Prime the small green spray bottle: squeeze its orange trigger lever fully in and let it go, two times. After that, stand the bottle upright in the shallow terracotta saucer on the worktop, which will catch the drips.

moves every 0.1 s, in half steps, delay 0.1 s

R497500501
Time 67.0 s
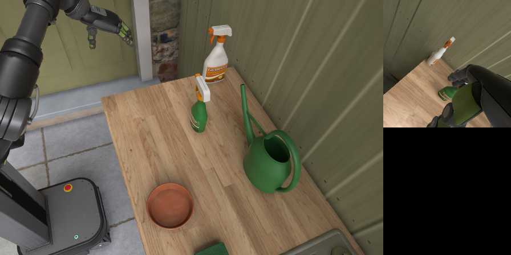C555 R451627413500600500593500538084t516498613i525600610m507602614r489602610l471598591e418605328

Rt500499500i500501500
R499498502t500496499i500506498m500503499r500502499
R499498502t500490497i500512494m500508496r500506497l499503498
Rt500487495i500510494m500509495r500510495l498507495
Rt500488494i500510493m500510493r500511493l498510493
Ri500506495m500509494l497511491
Rr500505496
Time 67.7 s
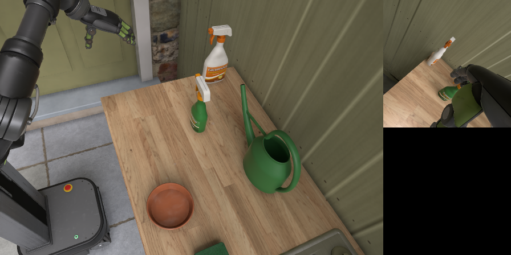C555 R451627413500600500593500538084t516486609i525611604m507611609r488611606l469602588e418605328

Rr500504497l499505495
Rm500501499
R509506496504504498500t500499500
R525516490509510494500
R544524482516518489500
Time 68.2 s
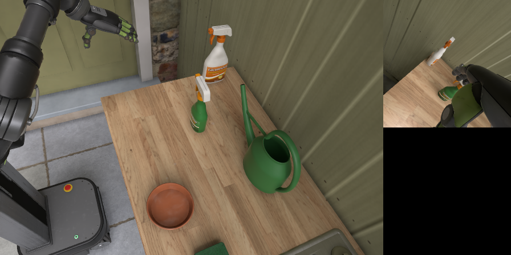C555 R452627413501600501593499537084t516483607i525615600m507617605r488617601l468609582e418605327

R556530478520522487500
R560534476521524485500
R559536477522526483500
R556534478525526482500
R552532480525526482500
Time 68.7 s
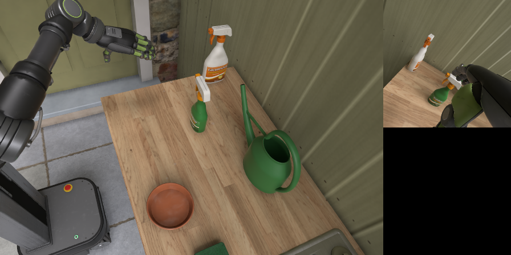C555 R468636407516597519597481514084t516482607i525615600m507617605r488617601l468610581e420609316

R551532482522526483500
R548530483522526483500
R545530483522526483500
R542528486524526484500
R541526487524526484500
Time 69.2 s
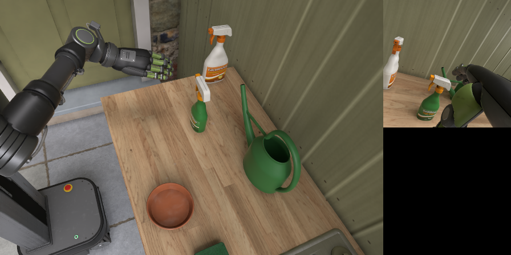C555 R482644402537587532593467485084t516482607i525615600m507617605r488617601l468610581e422612314

R538524488522526483500
R535526489522526483500
R532524489525526482500
R530522493525526482500
R528520493522526483500
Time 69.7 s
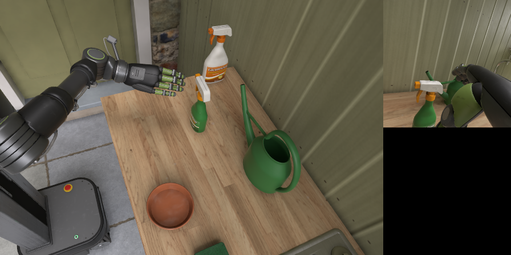C555 R492650399555574538582460459084t516482607i525615600m507617605r488617601l468610581e425614317

R525518494522526483500
R522518495524526484500
R520516498524526484500
R517514499522526483500
R514514499522526483500
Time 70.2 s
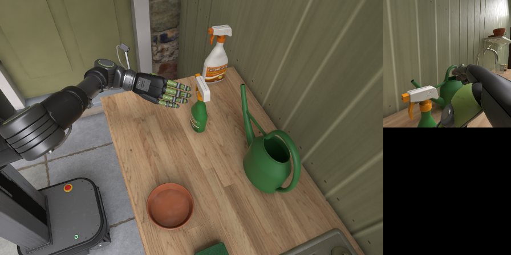C555 R500655397576554536561462431084t516482607i525615600m507617605r488617601l468610581e431617329

R512514500522526483500
R509510501521524485500
R505508503520520487500
R502506504516516489500
R501504503511512490500
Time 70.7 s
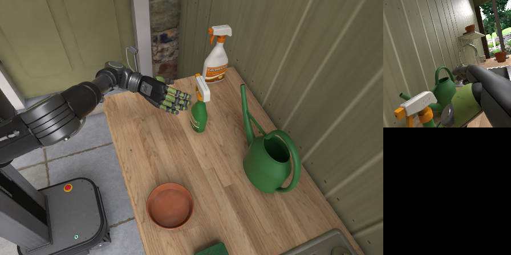C555 R504658397589537528540470413084t516482607i525615600m507617605r488617601l468610581e434623339

R499500502506508494500
hold
hold
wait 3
R497496501
hold
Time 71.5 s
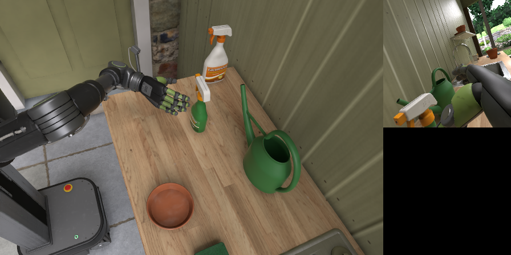C555 R504658397591533525534472410084t516482607i525615600m507617605r488617601l468610581e434624341

hold
R499500502
R514508508
R532518517500502500500
R550526526500504500500
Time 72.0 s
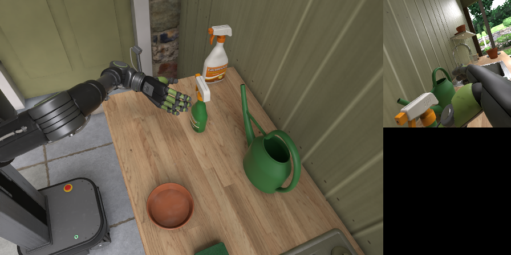C555 R508660398591533524534472410084t516482607i525615600m507617605r488617601l468610581e435626344

R556528527500506500500
R552526523
R542520516
R530510509
R518506504t500503500i500496502m500497502r500496503l501497503
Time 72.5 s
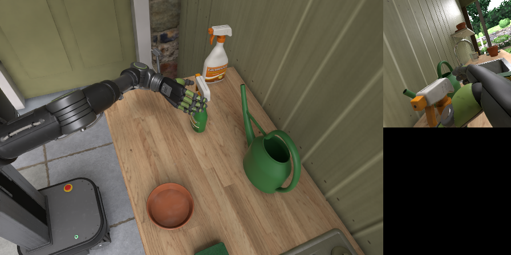C555 R521666403592533521531473409084t516482607i525615600m507617605r488617601l468610581e436635353

R511502497t500509503i500491506m500491506r500491506l502492507
R508500491t500512505i500488508m500488508r500487508l503489509
Rt500511505i500489507m500488507r500487507l502490507
Ri500487506m500487504r500487505l502491506
Rt500491496i500487505m500487502r500488503l501491505
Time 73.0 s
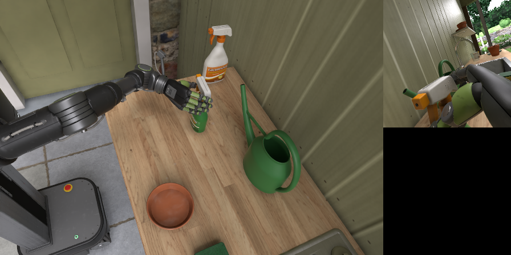C555 R523667402592533522531473409084t516493612i525602609m507603614r489601610l471597591e437636353

Ri500499500m500489500
Rm500488500r500491500l501495502
Rm500488500r500489500l501493503
R497498501t500512504i500496502m500498501r501500500l500501500
Rt500526506i499488504m500498501r500504500l500502499
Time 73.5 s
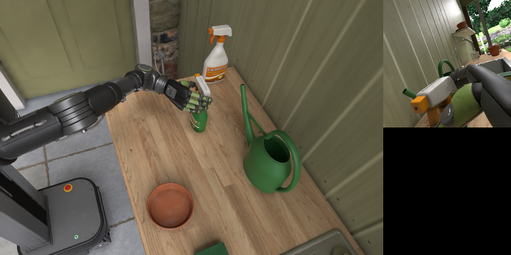C555 R523667402592533522531473409084t516485608i525600610m507587614r489587611l472588595e437636353

Rt500536505i499483504m500496500
Rm500491499
Rt503532499i499480502m500483497r500497500l500499501
Rt506531499i499476502m500480497r500491500l500495502
Rt507535500i499475501m500480497r500487500l500491503
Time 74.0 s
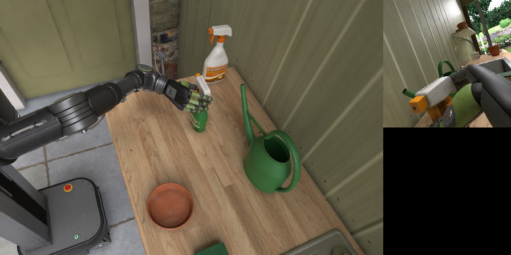C555 R523667402592533522531472409071t513500612i525590612m506584614r489588611l472587596e437636353

Rt507536500i498478501
R494496501t507537499i498481500m500484497
R494496501
hold
Rt507539499i498485500m500486497
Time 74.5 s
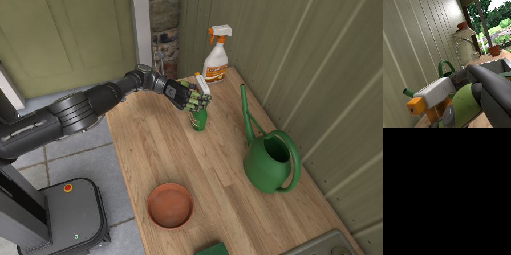C555 R523667402592533522531472409069t514498612i525585613m506581615r489579611l472579598e437636353

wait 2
R497494501t504519502i499492501m500493499
Rt500499500i500499500m500499500
Ri501500500m500501500r500501500l500501500
R496496500t500499500i500499500m500501500r500502500l500502500
Rt500502501i500499500m501500500r500503500l500503499
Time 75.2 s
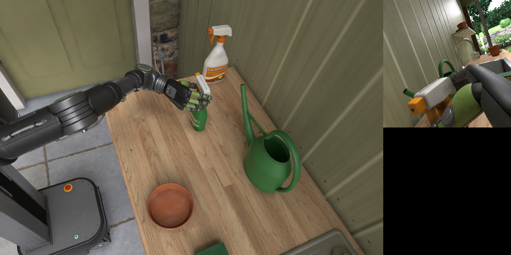C555 R523667402592533522531472409080t514492611i526590612m506585615r489579611l472579598e437636353

Rt500502501i500499500m501500500r500504500l500503499
R497498501t500499498i500507498m501510499r500513500l499511496
Rt500496496i500512495m501518498r500515500l498519492
Rt500492494i500522488m501529491r500526493l497525487
Rt501494497i499518489m500518494l497519489
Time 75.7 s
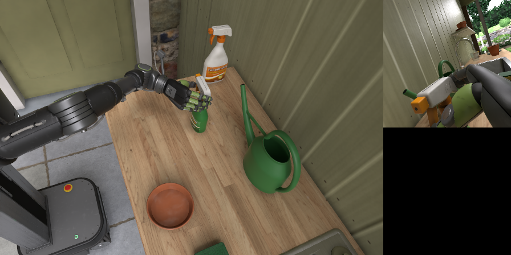C555 R523666402592533522531473409084t515486608i525599609m507599614r489594611l471591594e437636353

Rt501497499i500510494m500510494
Rt501499500i500502500m500502498r500508496l499504497
R497500501t500501500i500499502l499503497
R497502501t500503500
hold
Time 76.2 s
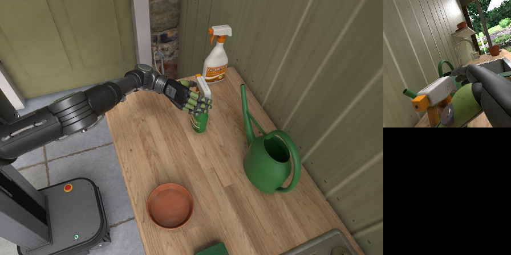C555 R523667402592533522531473409084t516484607i525613602m507614607r489613603l469606585e437636353

Ri500499500
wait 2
R501496498500498500500t500505503i500494504m500494504r500492504l502489507
R502494497t500511506i500489507m500489507r500487507l503485509
R501496498500498500500t500511506i500489507m500488507r500487507l502487508
Rt500501501i500487505m500487503r500490505l501492504
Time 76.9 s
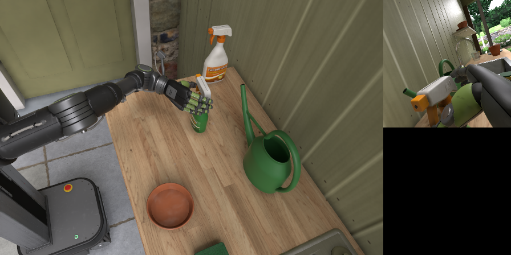C555 R523667402592533523532473409084t516490609i525607606m507610611r489608607l471595592e437636352

Rt500490495i500487504m500487501r500490502l500495502
Ri500499500m500488500r500491501
Rm500487500r500489500l500496501
Rt500503501i499496501m500499500r500495500l500501499
Rt500517505i499488502m500499500
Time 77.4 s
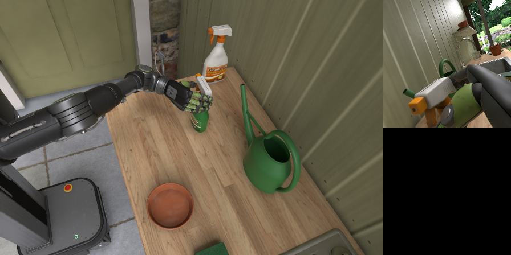C555 R524667402592533523533473410084t516484607i525596611m507588614r489589611l472585597e437636352

Rt500531506i499482502m500497500l500503499
Rt500533504i499482501m500494500
R497496501t501532501i499478501m500489499r500499500l500500501
Rt504530499i499479501m500490499r500494500l500495502
Rt506531499i499475500m500487499r500491500l501493502
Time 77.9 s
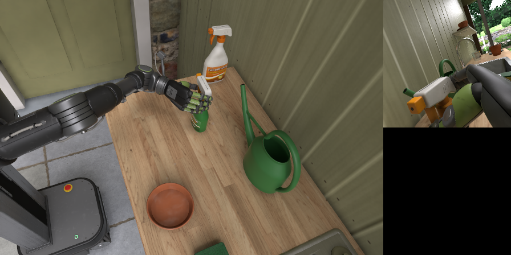C555 R524667402591533523533472410071t513500612i525588613m507585614r489588611l471588596e437636352

Rr500491500l501493502
Rt506532499m500490499r500495500
R497494501
Rt506532499i498477500
hold
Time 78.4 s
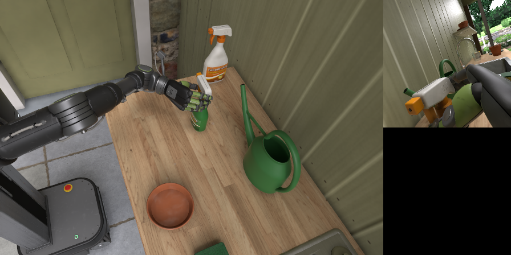C555 R524667402591533523533472410071t514498612i525588613m506583614r489579612l472580598e437636352

R496494500
hold
Rt507533499m500492499
Rt504517501i499488501m500496499
R496492500t500501500i501500500m501500500
Rt499499500i500501500m500501500r500501500l500501500
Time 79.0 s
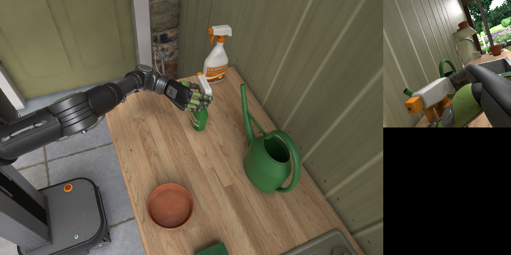C555 R524667402592533523533472410073t514497612i525589613m506583614r489579612l472580598e437635352

Rt500499500i500501500m500502500r500502500l500502500
R497496501t501501501i499500500m500501500r500503500l500503499
R497498501t501502501i500499500r500504500l500503499
Rt502500499i500507498m501510500r500513500l499511496
Rt503497496i500513495m501518498r500522498l498518492
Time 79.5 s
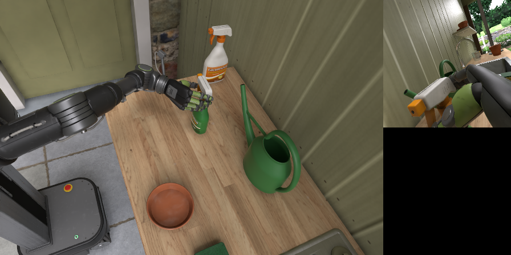C555 R524666402592533523533473409084t514488610i525595611m506590615r489585612l473582597e437635352

Rt503493494i500521488m501526492r500523494l497524488
Rt502492496i500519487m500515494r500520491l497518490
Rt500495499i500513489m500509495
Rt499497500i500502498
Rt499500500i500497503l499504497
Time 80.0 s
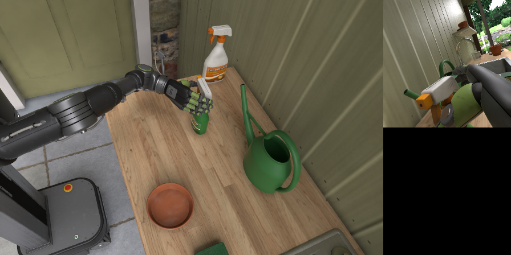C555 R524666402592533523533473410084t517483607i525617598m507613608r489612604l469604586e437635352

R497500501t500503500i500495504
hold
R497500501t500502500
hold
hold
R497506498504500500500
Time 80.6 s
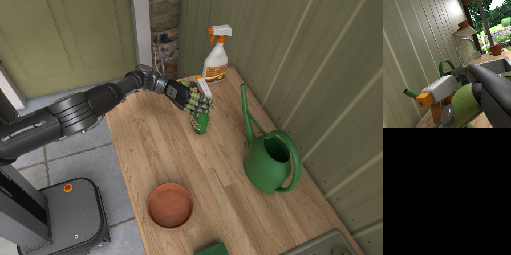C555 R524667402591533523533473410084t516486607i525612602m507614608r489613603l468607584e437636352

R498514496506500501500
R496522495510500504500
R496524495511502505500
R496526495512502503500
R496524495512502503500
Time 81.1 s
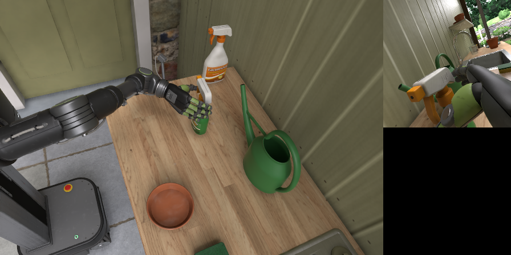C555 R523673401591533525532482407084t516486607i525612602m507614608r489613603l468607584e438638351

R496520495510500504500
R496516495507500504500t500503501i500499501m500497502r500498501l501498502
R497510498503500502500t500508505i500493505m500491506r500493505l502493506
R497506501t500512506i500489507m500487506r500489507l502490507
Rt500509505i500488507m500487505r500489506l502491506
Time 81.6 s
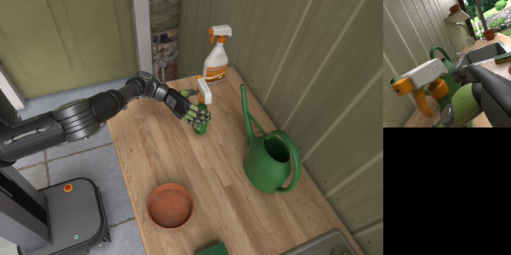C555 R523677400590534527533488406084t516490610i525609605m507609611r489610606l470603587e439639350

R497500501t500503501i500488505m500487502r500487504l501491505
Ri500489504m500490501r500488502l501493504
Rt500505500i500491503m500488500r500491501
Rt500511501m500488500r500490500
Rt500511501i500493502m500489500r500487500l501495502
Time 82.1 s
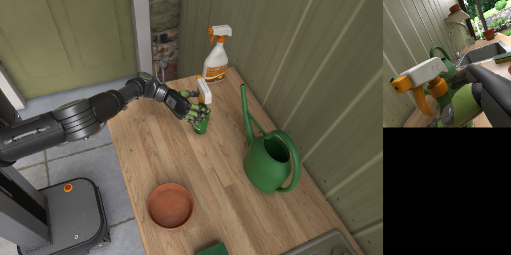C555 R523677400590534527533487406073t516500613i525591612m507588614r489590611l471591594e439639350

Rt500510500i500490501m500488500r500488500l501491503
Rt500511500i500488501m500488500r500487500l500490503
Rt500511500m500488500r500488500l500491503
Rt500511500i500494501m500488500r500488500l500493502
Rt500511500i500493500m500494500r500495500l500493501
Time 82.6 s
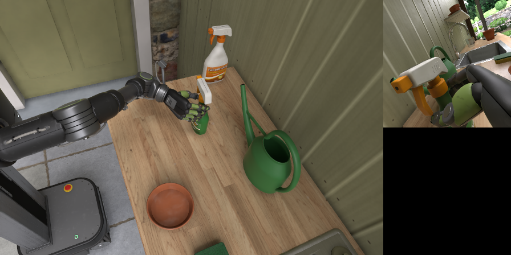C555 R523677400590534527533487406044t516515613i525578614m507572615r489572611l472580598e439639350

Rt500511500i500491500m500495500r500498500l500491501
Rt500512500i500492500r500501500l500490501
Rt500512500i500494500
Rt501509497m500496498r500498500l501492500
Rt502520492i499491498m499491496r500495499
